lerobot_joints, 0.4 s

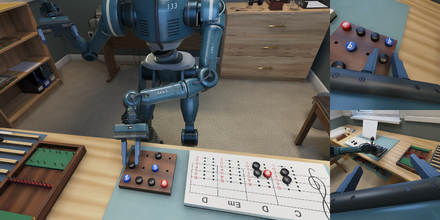R joints -19 41 74 134 -65 85 -27, 294 -360 1099, 75 59 -31, 64 -76 10, 110. L joints 52 -1 -68 68 -5 -74 -106, 630 -22 816, 80 12 -58, 14 -99 0, 30. Torso joints 342. Base. Camera 1001 184 1349, -76 -16 -63, -16 99 -6
{"right_j1.pos": -18.9, "right_j2.pos": 41.3, "right_j3.pos": 73.8, "right_j4.pos": 134.5, "right_j5.pos": -65.3, "right_j6.pos": 85.3, "right_j7.pos": -26.6, "right_grip.pos": 100, "left_j1.pos": 52.3, "left_j2.pos": -0.9, "left_j3.pos": -67.8, "left_j4.pos": 67.9, "left_j5.pos": -4.6, "left_j6.pos": -74.5, "left_j7.pos": -106.0, "left_grip.pos": 27, "t1.pos": 342.4, "forward.pos": 0.0, "left.pos": 0.0, "turn_left.pos": 0.0}

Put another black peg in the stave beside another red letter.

{"right_j1.pos": -18.9, "right_j2.pos": 41.3, "right_j3.pos": 73.8, "right_j4.pos": 134.5, "right_j5.pos": -65.3, "right_j6.pos": 85.3, "right_j7.pos": -26.6, "right_grip.pos": 100, "left_j1.pos": 51.8, "left_j2.pos": -1.1, "left_j3.pos": -68.2, "left_j4.pos": 66.8, "left_j5.pos": -5.2, "left_j6.pos": -73.4, "left_j7.pos": -105.3, "left_grip.pos": 27, "t1.pos": 342.5, "forward.pos": 0.1, "left.pos": 0.1, "turn_left.pos": 0.0}
